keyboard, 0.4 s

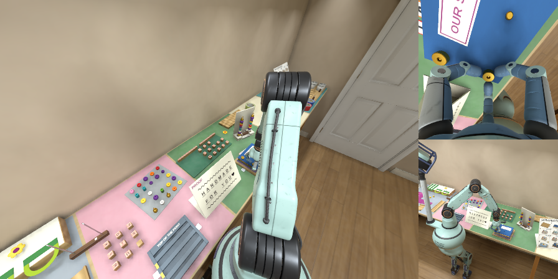R 272 692 530, 1 100 2, 66 1 -75, 27, tips 0 -22 133, 18 10 133, -19 11 133. Base. Camera 741, 0 67 74, 100 0 0

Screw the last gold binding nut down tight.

> x13 thumb 0 7 0 index -5 -3 0 middle 6 -4 0
